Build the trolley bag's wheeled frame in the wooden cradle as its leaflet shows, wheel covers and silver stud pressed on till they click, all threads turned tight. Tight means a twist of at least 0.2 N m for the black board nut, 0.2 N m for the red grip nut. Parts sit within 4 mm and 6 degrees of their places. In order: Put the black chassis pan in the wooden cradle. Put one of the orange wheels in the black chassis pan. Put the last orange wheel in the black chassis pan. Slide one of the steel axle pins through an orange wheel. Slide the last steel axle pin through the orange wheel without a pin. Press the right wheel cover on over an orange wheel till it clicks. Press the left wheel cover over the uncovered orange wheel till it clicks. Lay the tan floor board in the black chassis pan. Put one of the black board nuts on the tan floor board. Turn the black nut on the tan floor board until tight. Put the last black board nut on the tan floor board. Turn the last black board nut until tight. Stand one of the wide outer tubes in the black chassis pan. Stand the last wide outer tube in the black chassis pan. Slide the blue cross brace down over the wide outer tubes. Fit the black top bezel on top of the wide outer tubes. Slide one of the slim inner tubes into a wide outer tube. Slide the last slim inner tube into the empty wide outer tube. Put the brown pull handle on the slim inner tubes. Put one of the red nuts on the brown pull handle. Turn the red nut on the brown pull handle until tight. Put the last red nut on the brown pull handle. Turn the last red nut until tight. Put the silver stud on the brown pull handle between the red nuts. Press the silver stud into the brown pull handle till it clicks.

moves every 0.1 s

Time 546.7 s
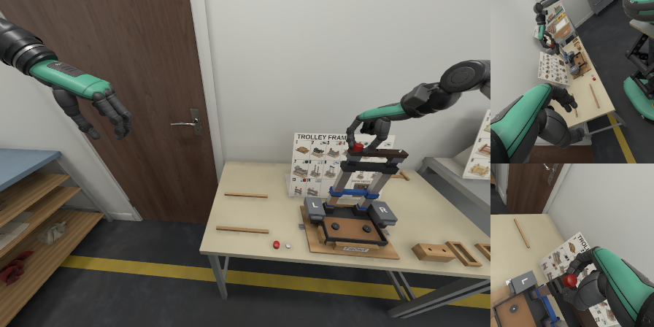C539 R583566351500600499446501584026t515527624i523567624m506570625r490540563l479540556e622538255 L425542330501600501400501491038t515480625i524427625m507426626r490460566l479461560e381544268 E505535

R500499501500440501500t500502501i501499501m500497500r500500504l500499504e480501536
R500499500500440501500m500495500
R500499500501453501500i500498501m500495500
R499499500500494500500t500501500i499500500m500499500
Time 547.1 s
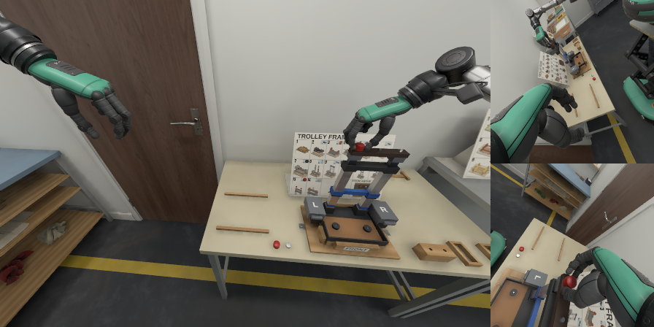C539 R583565351499600500403499522022t515529624i524566625m506565625r490540566l479539560e613538269 L424542330501600501400501491038t515480625i524427625m507426626r490460566l479461560e381544268 E505535

R500500499500535500500t500509498i499495499m500496499r500500498l500501499
R501499498500557500500t501517495i499492498m500493497r500500497l501500497e529498456
R500499497500560501500t502519493i499491497m499491496l501500497
R499499499500559501500t502516495i499494498r500500497l501500497
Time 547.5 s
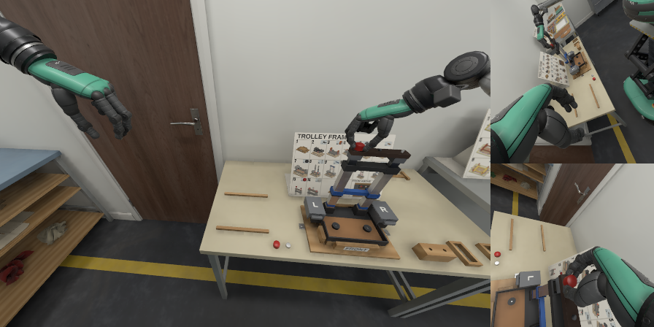C539 R583566351500600498432501574016t515533624i523563625m506565625r491540564l479539557e620537257 L424542330501600501400501491038t515480625i524427625m507426626r490460566l479461560e381544268 E505535

R498499501501559500500t502514496r500500497
R498499501501559500500t501513496m500491497l500500498
R498499500501560500500t501510497i500496499m500494498
R499498500501560500500t500503500i500499500m500498500r500500501l500500501e490492520
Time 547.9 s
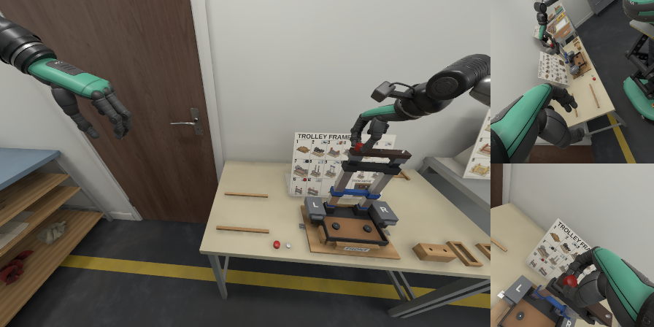C539 R583566351499600498507502600016t515532624i523563624m506565625r491540561l479539555e622536253 L425542330501600501400501491038t515480625i524427625m507426626r490460566l479461560e381544268 E505535

R499498501501555499500t500499500i500501500m500501500
R500498501501536499500t500499500i500501500m500501500
Rt500499499i500502499m500502499
Rt501498500i500503500m500502500
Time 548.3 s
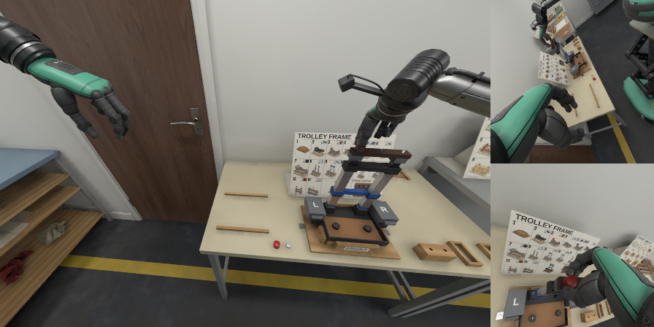C539 R583565351499600500556501583021t515530624i523564624m506567625r491540562l479539556e619533260 L425542330501600501400501491038t515480625i524427625m507426626r490460566l479461560e382544268 E505535

Rt501497500i500504501m500503500
Ri500502501m500502500
Rt500499500i500501500m499500500
Rm500499500
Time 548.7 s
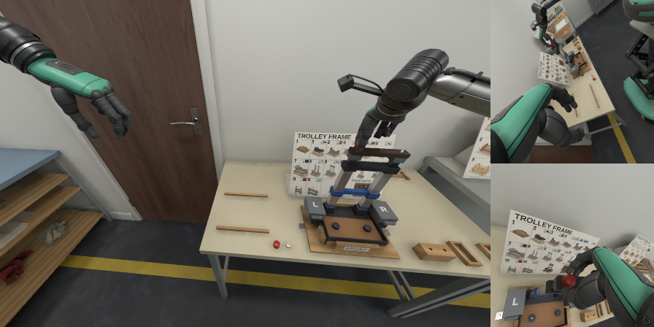C539 R583565351500600500556500583026t516527624i523568625m506569625r491540562l479539556e618533261 L425542330501600501400501491038t515480625i524427625m507426626r490460566l479461560e381544268 E505535

R499501500m500499500
hold
R499500500
hold
hold
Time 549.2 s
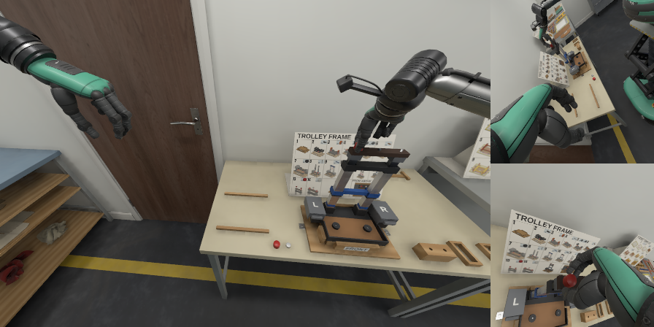C539 R583565351500600500556501583026t516527624i523568625m506569625r491540562l479539556e618533261 L424542330501600501400501491038t515480625i524427625m507426626r490460566l479461560e381544268 E505535

R500500500500497500500
R501500499499477500500
R501500499499456500500t500498500r500500501l500500501e514504475
R502499499500443501500m500501500r500500502
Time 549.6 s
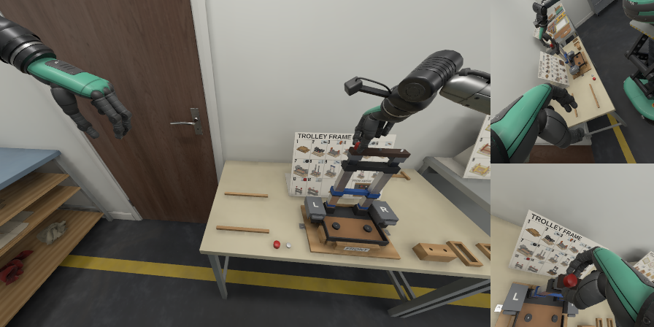C539 R583566351500600498529502596026t516527624i523568625m506569625r491540563l479539557e621534257 L424542330501600501400501491038t515480625i524427625m507426626r490460566l479461560e382544268 E505535

R502498499501441501500t500497500i500501500l500500502
R502498500501441501500r499500502
R500499500501442501500l500500502
R500500501501441501500i500501500e490503521
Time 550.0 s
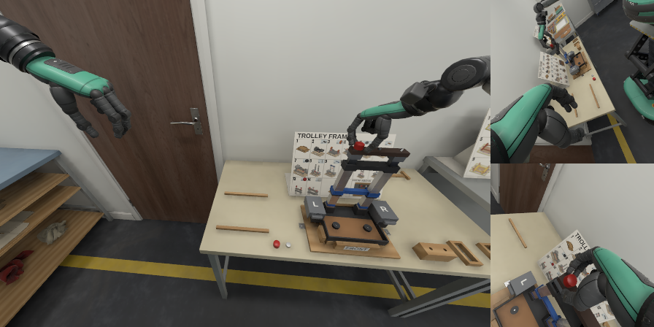C539 R583565351500600498451501587030t515524624i523569625m506570625r490540565l479539559e622536254 L424541330501600501400501491038t515480625i524427625m507426626r490460566l479461560e381544268 E505535

R500500501500441501500t500502500i500500501m501498500r500500501
R500499501500440501500t500504500i500497500m501496500
R499500500500445501500i500496500m500496500
R499500500500481501500t499504500i500495500m500496500e489498515
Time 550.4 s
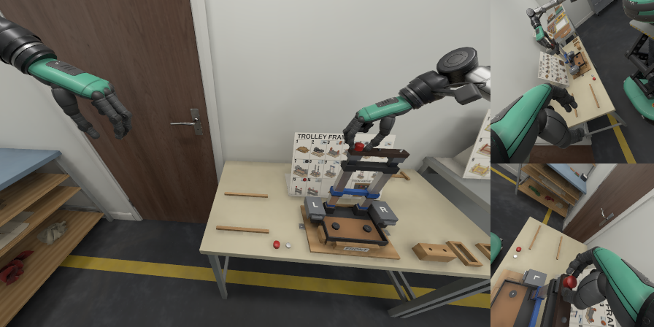C539 R583566351499600499403499525024t516527624i523566625m507566625r490540566l479539559e613538269 L425542330501600501400501491038t515480625i524427625m507426626r490460566l479461560e381544268 E505535

R500500500500525500500t500501500i501500500m500499500
R502499498500553499500t501512497i500495499m500494498r500500498l500500499
R501499496500560500500t502521493i499491497m499490496r500500497l501500497
R499499498500560501500t502522492i498489496m499489495r500500497
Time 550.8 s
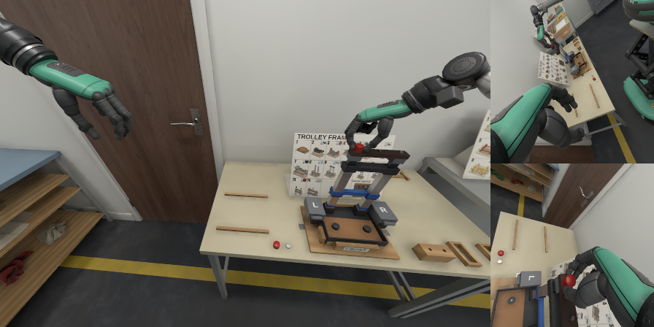C539 R584566352500600498428501570017t515532623i524564625m506563625r490540564l479539558e620538258 L424542330501600501400501491038t515480625i524427625m507426626r490460566l479461560e381544268 E505535

R498499500501558501500t502519494i498490497m499490496r500500497l501501497e511492478
R498499501501558500500t502517495r500500497
R498499501500559500500t502514495i499493498m500492497l500500498
R499499501500561500500t501506498i500497499m500497499r500500501l500499500
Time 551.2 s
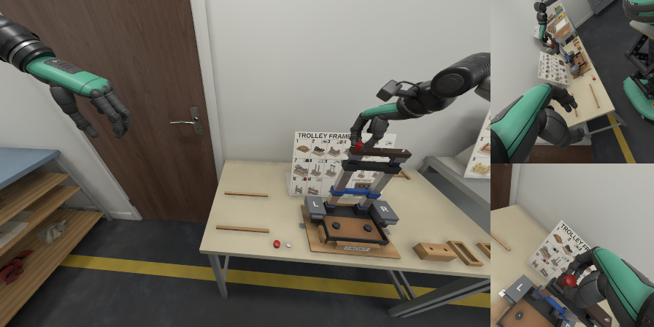C539 R583565351499600498501502600016t514532623i524563625m505563624r490540561l479540555e623534253 L424541329501600501400501491038t515480625i524427625m507426626r490460566l479461560e382544268 E505535

R500499500500558499500t501500500i500501500m500501500l500500501
R500499500501524499500t500499500l500500502e494495511
R499499500500479499500t500499500i500502500m500502500
R501499499500450500500t500498500i500502500m500502500
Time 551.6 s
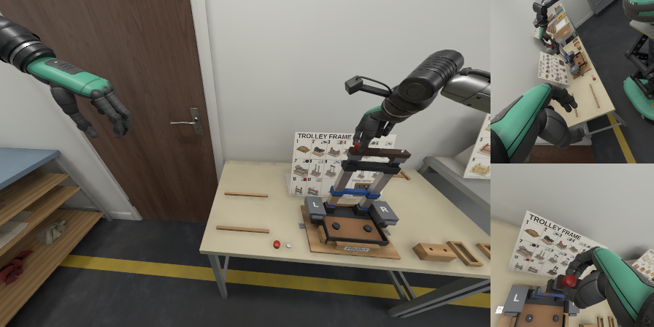C539 R583565351499600499533502594020t514530624i524565625m505565625r490540562l478540557e621533256 L425542330501600501400501491038t515480625i524427625m507426626r490460566l479461560e382544268 E505535

R502499498501441500500t500497500i500503500m500503500
R502499499501441500500
R501499501501442500500i499500500
R500499502501442501500t501498500i499500500m500501500r500500501e492502517
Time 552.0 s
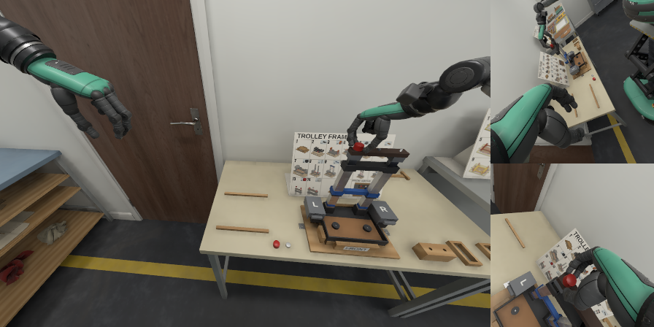C539 R583565351500600498455501589025t514527624i524568625m505568625r490540562l478540557e622536254 L424542330501600501400501491038t515480625i524427625m507426626r490460566l479461560e381544268 E505535

R499499501500441501500t501499501m501500501r500500504l500499503
R500499500500440501500t501503501i500497501m501496501
R500500500500441501500
R500500500500472501500t500504500i501496500m500496500
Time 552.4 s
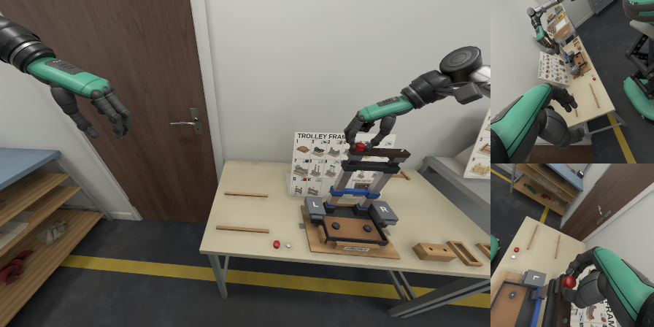C539 R583565351499600499404499528022t515529625i523566626m506565626r490540566l478539560e614537268 L424542330501600501400501491038t515480625i524427625m507426626r490460566l479461560e381544268 E505535

R499500500500517500500t501507499i500497499m500496499r500500499l501501499
R501500498499549499500t501513496i499495498m500494497r500500497l501501498e527499460
R501499497500559500500t502513496m500494497l501501497
R500499498500560500500t502509497i499497499m500496498r500500497
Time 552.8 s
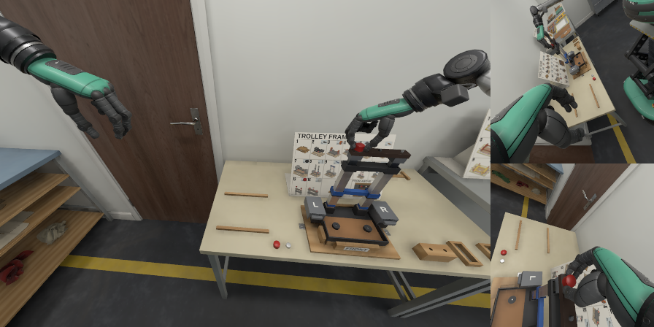C539 R584566351500600498425501567017t515532624i523564625m506564625r490540564l479540558e620537258 L424542330501600501400501491038t515480625i524427625m507426626r490460566l479461560e381544268 E505535

R498499500501559500500t501507498r500500497l501500498
R497500501500558500500r500500497l500500498
R498499501500557500500t501508498m500495498r500500497l500500498e499490501
R499499501500558500500t501504499i500498499m500498499r500500499
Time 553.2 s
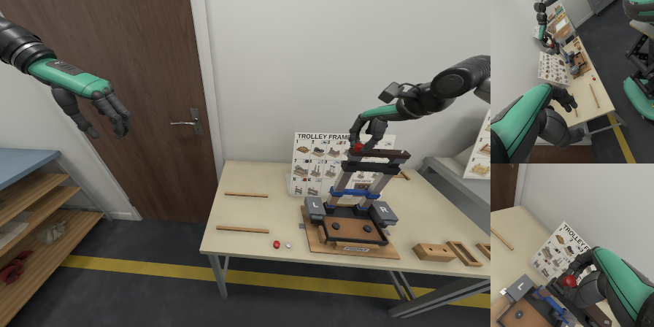C539 R583566351499600498496502600018t514531624i523564625m506564625r490540560l479540555e623535253 L425542330501600501400501491038t515480625i524427625m507426626r490460566l479461560e381544268 E505535

R500499501501559499500t501500500i500501500m500500501r500500502l500500501
R500499501501548499500t500499500m500501500r500500502
R499499501501527499500t501499500i500502500m500502500
R500499500500509499500t501498500i500502500m500502499
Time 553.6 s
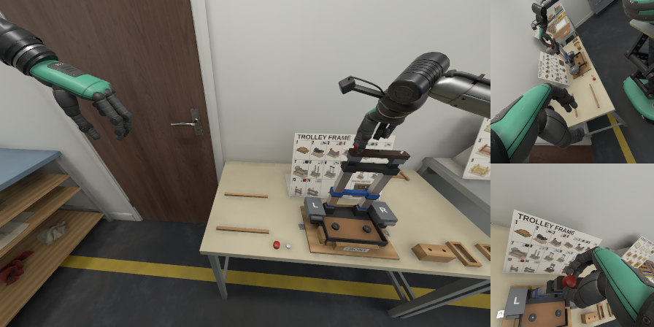C539 R583566352498600500555501583021t514529624i524565625m507565625r490540562l479540556e619533260 L425542330501600501400501491038t515480625i524427625m507426626r490460566l479461560e381544268 E505535

Rt501497500i500503500m500503500
Rt500497500i500503500m500503500
Rt500497500l501500501
Rr500500502l500500502
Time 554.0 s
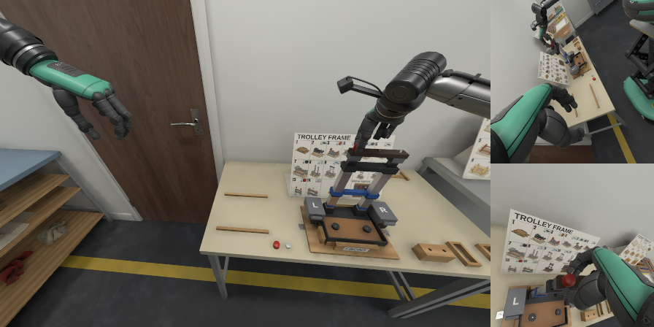C539 R583566351499600499556501583028t515526624i524569625m507569625r490540562l479540556e618533261 L424542330501600501400501491038t515480625i524427625m507426626r490460566l479461560e381544268 E505535

R499500501500488500500t500498500m500501500
R499500501500466500500r500500502l500500502
R501500500500448500500r500500502
R502500499500442500500i500501500
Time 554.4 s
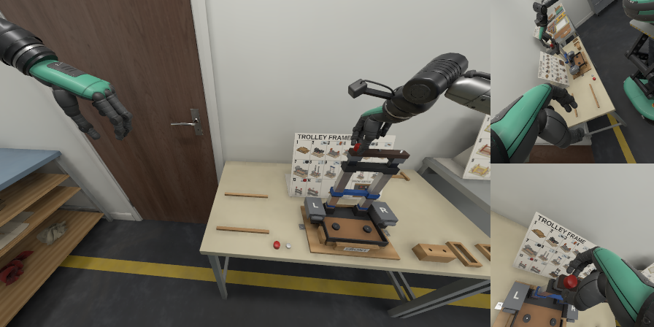C539 R583566352500600498520502598030t515525624i524569625m507570625r490540565l479540558e621534255 L425542330501600501400501491038t515480625i524427625m507426626r490460566l479461560e381544268 E505535

R502499499501442501500l500499501e506503488
R501499500501443501500
R500499501501443501500
R500500501500441501500
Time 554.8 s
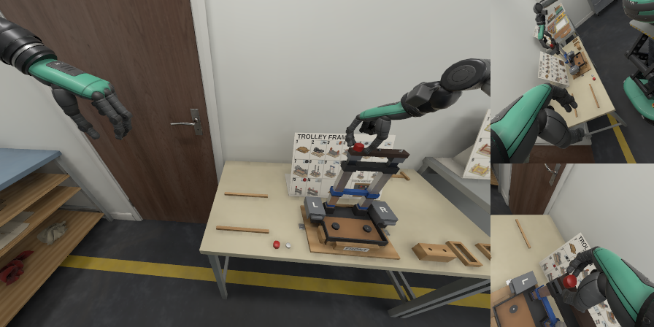C539 R583566352500600499444501583031t515524624i524570625m507570625r490540565l478539559e622536255 L424542330501600501400501491038t515480625i524427625m507426626r490460566l479461560e381544268 E505535

R501500500500440501500t500504500i500497500m500496500
R500499500500440501500m500495500
R499499500501457501500t500504500i500497500m500495500
R499499500500499500500t500503500i500497500m500496500e500497499
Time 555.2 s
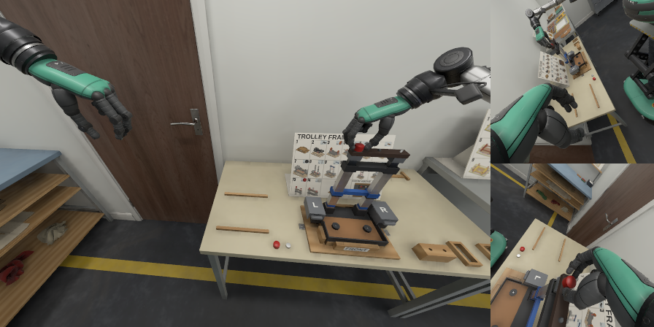C539 R583566351499600500402499522023t515528624i524567625m507565625r490540566l478539559e612537269 L424542330501600501400501491038t515480625i524427625m507426626r490460566l479461560e381544268 E505535

R500500499499539499500i500497500e522497469
R501499497499557500500i500501501
R500499497501560501500t502513497i499496499m499494498r500501499l501501499
R499500499501559501500t503522492i499491497m499490495r500500497l501500497
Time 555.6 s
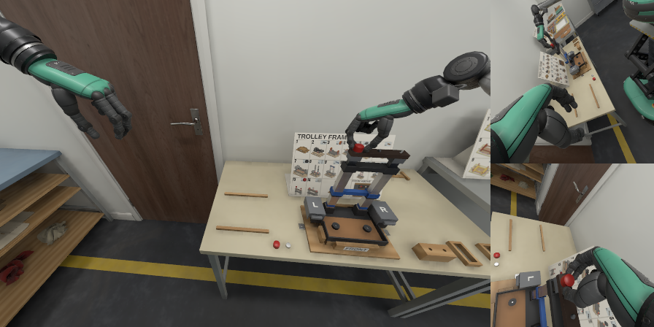C539 R583566351500600498434501575018t514531624i524566625m506562625r490540565l479539559e621536257 L424542330501600501400501491038t515480625i524427625m507426626r490460566l479461560e381544268 E505535

R498500501501558500500t502518494m499492496l501500497
R498499502500558500500t502514495i499490497m500494498r500500497l501500497e502491495
R498499501500558500500t502509497i499493498m500496499l500500499
R499499500500559500500t501503500i499498500m500499500r500500501l500500501
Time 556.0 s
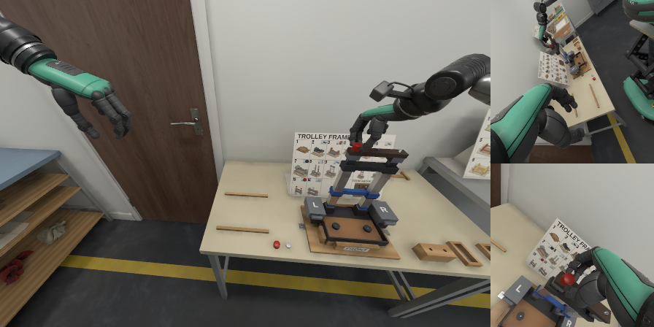C539 R583566351499600498508502600014t514533623i525566625m506559624r491540562l479539556e622533253 L425542330501600501400501491038t515480625i524427625m507426626r490460566l479461560e381544268 E505535

R499499500501550499500t501500500i499501500m500501500
R500499501501510499500t501499500i500502500m500502500
R500500500500469499500t501499500i500502500m500502500
R502500499500447500500t500498500i500502500m500503500e511504479
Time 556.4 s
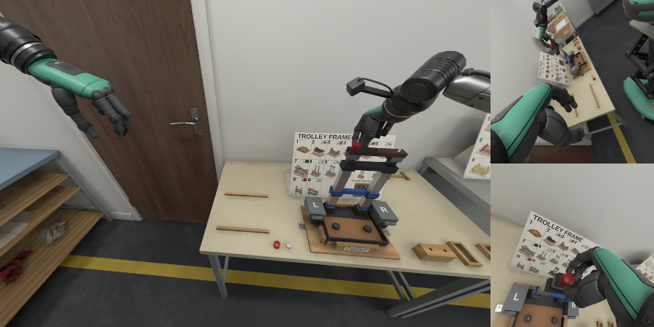C539 R583566351499600498527502596018t515532624i524568625m506561624r491540563l479539557e621533256 L425542330501600501400501491038t515480625i524427625m507426626r490460566l479461560e382544268 E505535

R501499499501443500500t500497500i500503500m500504500
R501498500501443501500m500504500
R500499501501442501500t500497500i499500500m500504500r500500501l500500501
R500499501500442501500i500499500
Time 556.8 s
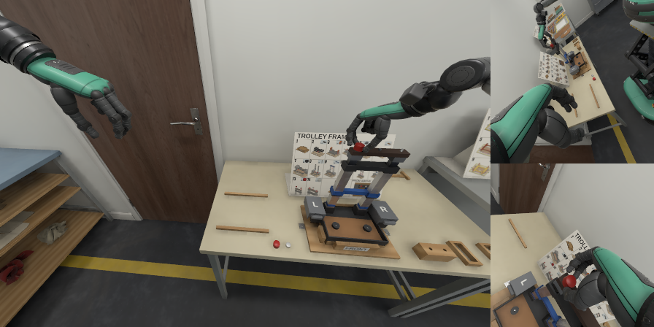C539 R583565351500600498451501587025t514528624i524571625m505566624r491540564l479539557e622535254 L424542330501600501400501491038t515480625i524427625m507426626r490460566l479461560e381544268 E505535

R500500501500441501500t501501501i500498500m501500501r499501503l500500502
R500499500500440501500t501503501i500495500m501498501e475499540
R500500500501444501500m501497501
R499499500500481500500i500495500m500497500
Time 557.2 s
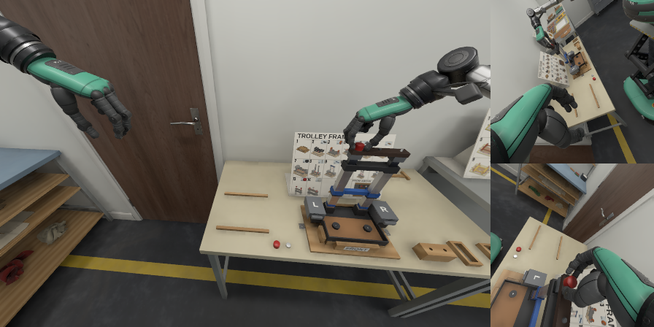C539 R583565351499600500403499525021t515530625i524566625m507566625r490540566l479539559e613535268 L424542330501600501400501491038t515480625i524427625m507426626r490460566l479461560e381544268 E505535

R499500500499525500500t500507498i499497499m500497499r500500499
R501499498499553500500t501516495i499495498m499494497r500500497l500500498
R501499497500559500500t501517494i499495498m499493497l501500497
R500499498501560500500t502514496r500500497e518493465
